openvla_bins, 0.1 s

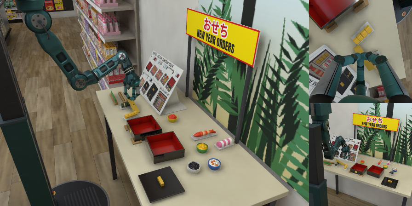R -126 -30 1462, 0 85 53, -78 -33 53, 0, tips 0 -7 151, 6 4 151, -6 3 152. Base. Camera 810, -2 -87 -49

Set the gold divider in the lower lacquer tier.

128 128 128 128 128 128 0 128 128 128 128 128 128 127 128 128 128 128 128
